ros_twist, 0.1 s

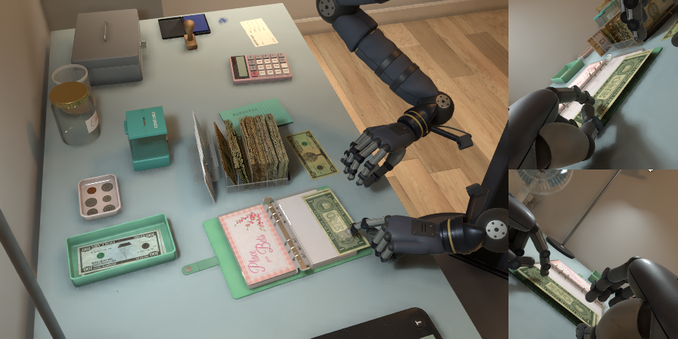R 313 -282 795, 62 -25 -74, 69 -28 67, 32, tips 16 31 125, 21 73 125, 4 83 126, -13 81 122, -28 87 109. L 432 -200 749, 13 -41 -90, -28 86 -43, 0, tips 33 -78 94, 29 -110 121, 5 -40 64, -10 -37 58, -22 -38 54. Camera 1076 -73 1566, -61 -38 -70, -52 85 -1

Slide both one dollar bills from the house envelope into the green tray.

right_twist: {linear: {x: -0.001, y: -0.030, z: -0.001}, angular: {x: -0.01, y: -0.07, z: 0.22}}
right_gripper: {position: 0.024}
right_thumb: {thumb_x: 0.000, thumb_y: 0.000, thumb_z: 0.000}
right_index: {index_x: -0.001, index_y: 0.030, index_z: 0.001}
right_middle: {middle_x: 0.007, middle_y: -0.033, middle_z: 0.000}
right_ring: {ring_x: 0.001, ring_y: -0.035, ring_z: 0.000}
right_little: {little_x: -0.001, little_y: -0.047, little_z: -0.002}
left_twist: {linear: {x: 0.002, y: 0.000, z: 0.015}, angular: {x: 0.10, y: 0.04, z: -0.03}}
left_gripper: {position: 0.000}
left_thumb: {thumb_x: 0.000, thumb_y: 0.000, thumb_z: 0.000}
left_index: {index_x: 0.000, index_y: 0.000, index_z: 0.000}
left_middle: {middle_x: 0.000, middle_y: 0.000, middle_z: 0.000}
left_ring: {ring_x: 0.000, ring_y: 0.000, ring_z: 0.000}
left_little: {little_x: 0.000, little_y: 0.000, little_z: 0.000}
